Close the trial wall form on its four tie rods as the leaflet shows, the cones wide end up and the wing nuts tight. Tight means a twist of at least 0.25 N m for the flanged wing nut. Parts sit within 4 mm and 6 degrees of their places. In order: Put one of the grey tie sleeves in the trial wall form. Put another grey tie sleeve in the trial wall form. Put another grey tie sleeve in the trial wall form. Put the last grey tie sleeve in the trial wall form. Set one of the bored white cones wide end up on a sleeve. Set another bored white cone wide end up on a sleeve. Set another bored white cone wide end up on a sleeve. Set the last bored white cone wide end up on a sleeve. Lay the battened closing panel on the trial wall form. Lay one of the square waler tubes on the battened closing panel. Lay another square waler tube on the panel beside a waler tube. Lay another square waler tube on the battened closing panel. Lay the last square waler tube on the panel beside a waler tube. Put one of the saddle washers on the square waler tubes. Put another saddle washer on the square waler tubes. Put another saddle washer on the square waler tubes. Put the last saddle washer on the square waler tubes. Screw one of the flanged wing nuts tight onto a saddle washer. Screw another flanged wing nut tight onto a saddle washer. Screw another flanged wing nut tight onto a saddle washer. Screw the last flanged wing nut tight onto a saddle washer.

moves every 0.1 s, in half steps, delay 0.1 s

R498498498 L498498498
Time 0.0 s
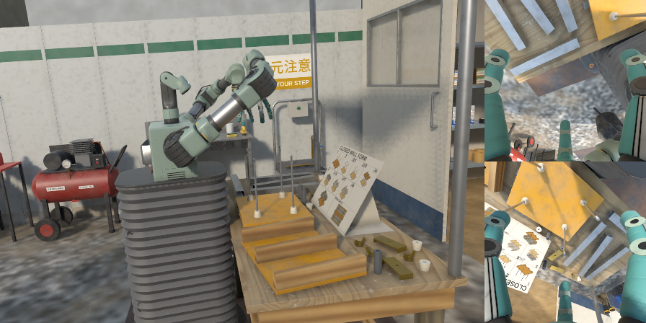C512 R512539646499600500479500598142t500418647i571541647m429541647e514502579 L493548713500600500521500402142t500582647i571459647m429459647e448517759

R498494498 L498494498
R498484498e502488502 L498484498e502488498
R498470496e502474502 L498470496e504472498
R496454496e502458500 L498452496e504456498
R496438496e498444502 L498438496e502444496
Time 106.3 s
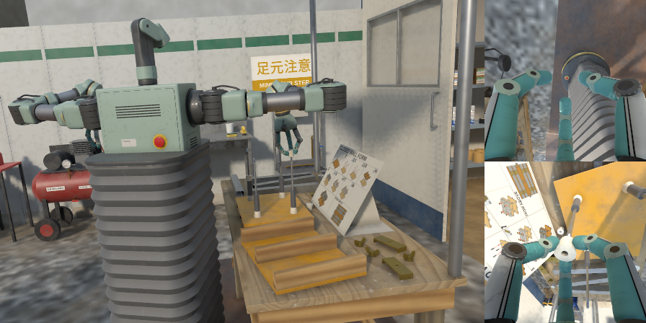C512 R543570612517598507423509563022t500483646i516510646m482510646e569516547 L336556657500600499572500569041t500528646i525486647m475486647e287513609

R507540496497498541500t500502499i498499499m503498499
R509556495506498552500t500499500i501500500m499500500
R509566492523498556500t500498500i502501500m499501500
R509570492534500557500i501501500
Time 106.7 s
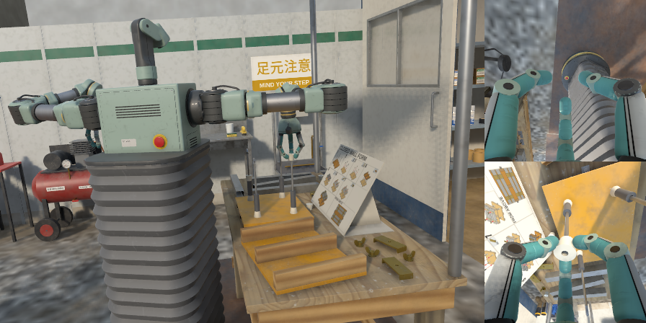C512 R543575612500600505421497562023t500482646i517510646m482511646e568517543 L336556657500600499572500569041t500528646i525486647m475486647e287513609

R510570490541500557500e481508407
R511570491544500554500e484512423 Le499504506
R511580494538502544500i499500500
R507588496528502531500
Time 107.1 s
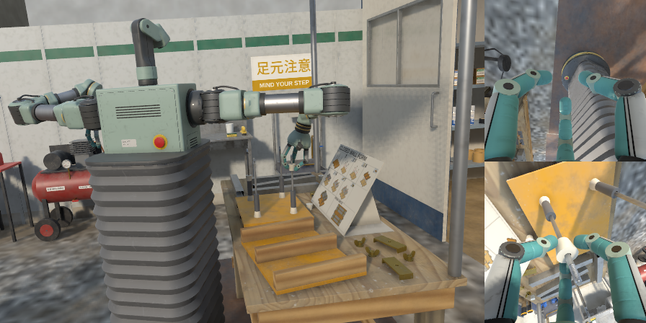C512 R543586611470593522427463557026t500480646i518511646m481512647e566518529 L336556657500600500572500569041t500528646i525486647m475486647e287513609

R506590498517502517500
R503584497
R502568499i499499499
R500552497t500497500i502501499m497502499
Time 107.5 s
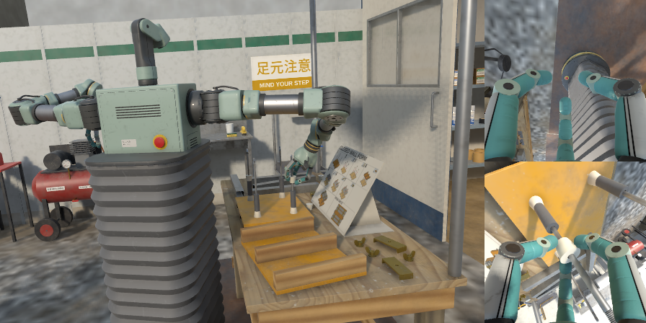C512 R544600611457584533434446552027t500480646i518511646m480512647e566520528 L336556657500600500572500569041t500528646i525486647m475486647e288513609

R500530497t500489501i509504500m492504500
Rt500490500i510505500m492504500
Ri507504500m496502500
Ri502501500m499501500
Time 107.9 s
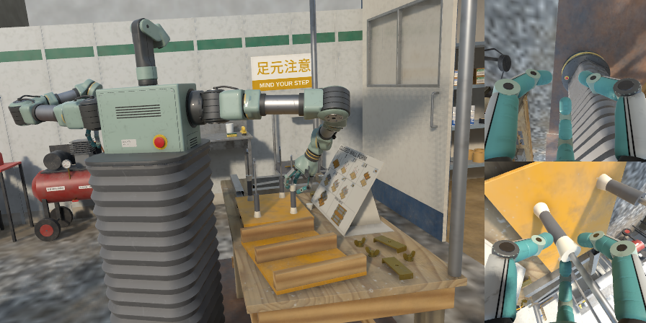C512 R544606611457584534434446552042t500471647i525514646m475515646e567521531 L336556657500600499572500569041t500528646i525486647m475486647e288513609

Rt500499500
R499498498
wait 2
R508488491
R519476482
R539456466
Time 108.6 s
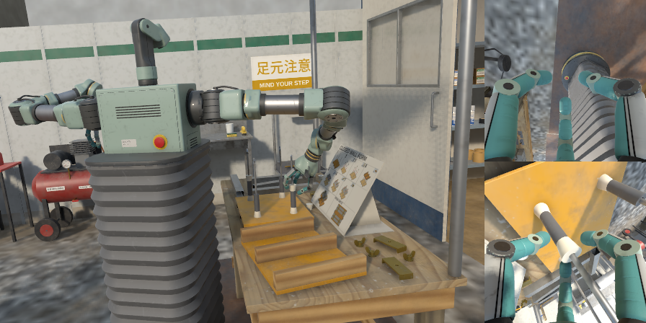C512 R544606611457584533434446552046t500469646i527515646m474516646e567521531 L336556657500600499572500569041t500528646i525486647m475486647e288513609

R553438454
R553424454
R544412462496500495500
R524394478485500481500e490490469
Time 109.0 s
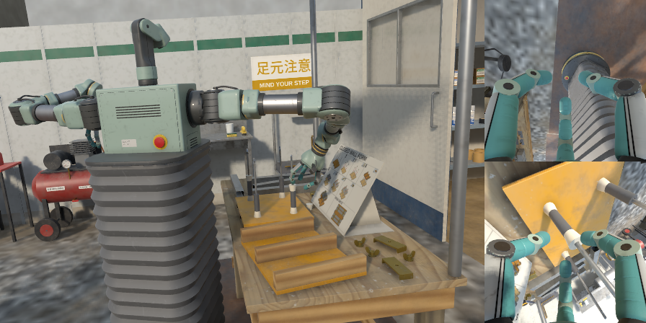C512 R551599605457584534434446552046t500469646i527515646m474516646e565519523 L336556657500600499572500569041t500528646i525486647m475486647e288513609

R508378491472500466500e499490496
R499378498466500455500
R498390501465502454500
R498418501471502462500
